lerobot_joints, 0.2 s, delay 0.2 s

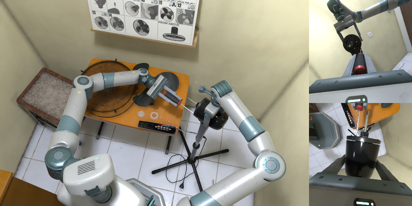R joints 105 38 -97 97 -79 92 -18, 625 -214 983, 1 -3 -100, 97 -23 1, 108. L joints 72 30 -96 70 4 64 49, 641 -15 924, -22 -97 7, -93 19 -31, 30. Torso joints 627. Base. Camera 29 -257 2259, 37 23 -90, 48 -88 -3
{"right_j1.pos": 105.3, "right_j2.pos": 37.9, "right_j3.pos": -97.1, "right_j4.pos": 97.3, "right_j5.pos": -79.1, "right_j6.pos": 92.0, "right_j7.pos": -18.2, "right_grip.pos": 84, "left_j1.pos": 72.5, "left_j2.pos": 30.1, "left_j3.pos": -95.6, "left_j4.pos": 70.0, "left_j5.pos": 4.3, "left_j6.pos": 63.7, "left_j7.pos": 48.6, "left_grip.pos": 23, "t1.pos": 626.8, "forward.pos": 0.0, "left.pos": 0.0, "turn_left.pos": 0.0}

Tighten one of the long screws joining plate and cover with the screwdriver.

{"right_j1.pos": 105.3, "right_j2.pos": 37.9, "right_j3.pos": -97.1, "right_j4.pos": 97.1, "right_j5.pos": -79.1, "right_j6.pos": 92.0, "right_j7.pos": -18.0, "right_grip.pos": 76, "left_j1.pos": 80.2, "left_j2.pos": 28.6, "left_j3.pos": -111.0, "left_j4.pos": 70.3, "left_j5.pos": 18.7, "left_j6.pos": 65.1, "left_j7.pos": 101.5, "left_grip.pos": 0, "t1.pos": 626.6, "forward.pos": 0.0, "left.pos": -0.1, "turn_left.pos": 0.0}
